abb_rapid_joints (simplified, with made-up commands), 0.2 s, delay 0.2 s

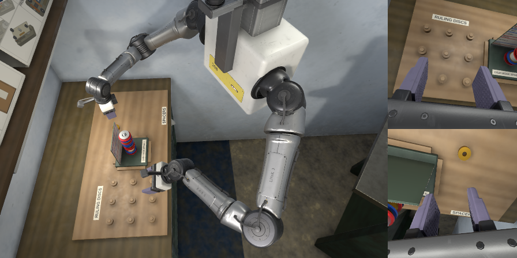R joints 32 41 -37 101 51 -102 -137, 494 -298 1061, 0 0 -100, -12 -99 0, 43. L joints 59 44 -93 118 12 -52 -111, 500 106 1087, 67 -37 -64, -49 -87 0, 66. Torso joints 563. Base. Camera 528 494 2068, -27 -43 -86, -85 53 -1
T_ROB_R: MoveAbsJ [32.4,41.2,-37.4,101.0,51.5,-102.0,-137.2], v10, fine, tool0;
T_ROB_R: g_MoveTo 42.6;
T_ROB_L: MoveAbsJ [59.5,44.4,-92.9,118.4,12.3,-52.0,-111.3], v10, fine, tool0;
T_ROB_L: g_MoveTo 65.6;
Set_torso [562.5];
Set_base [0.0,0.0,0.0];

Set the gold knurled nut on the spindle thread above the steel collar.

T_ROB_R: MoveAbsJ [28.9,40.1,-38.5,93.4,47.9,-93.9,-136.9], v300, fine, tool0;
T_ROB_R: g_MoveTo 50.1;
Set_base [0.1,0.2,0.0];
